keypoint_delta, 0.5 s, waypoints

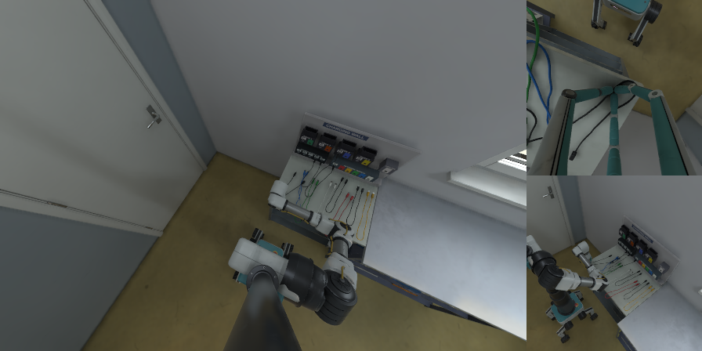R 94 1160 342, 4 100 6, -84 1 54, 4, tips 0 -10 200, 8 3 199, -7 4 199. Base. Camera 1932, 0 91 42, 100 0 0

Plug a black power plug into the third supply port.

R475504502502500498494500503t500502500i505504502m500500500 B500500500
